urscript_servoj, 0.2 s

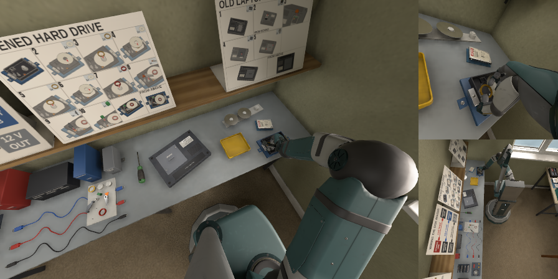R joints -47 45 111 -13 14, 428 431 57, -9 12 -99, 81 59 0, 17, tips 17 24 107, 18 67 108, 6 45 65. Torso joints 629. Base. Head 68 62. Camera -35 233 801, 18 43 -88, 93 -38 0
servoj([-0.8241, 0.7776, 1.9339, -0.2280, 0.2475])
rq_move(211)
set_thumb([0.017, 0.024, 0.107])
set_index([0.018, 0.067, 0.108])
set_middle([0.006, 0.045, 0.065])
set_torso([0.629])
set_base([0.000, 0.000, 0.0000])
set_head([1.1854, 1.0829])

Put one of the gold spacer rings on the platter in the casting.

servoj([-0.8242, 0.7769, 1.9351, -0.2290, 0.2474])
rq_move(252)
set_thumb([0.017, 0.027, 0.105])
set_index([0.019, 0.062, 0.106])
set_base([0.035, 0.000, 0.0001])
set_head([1.1838, 1.0824])
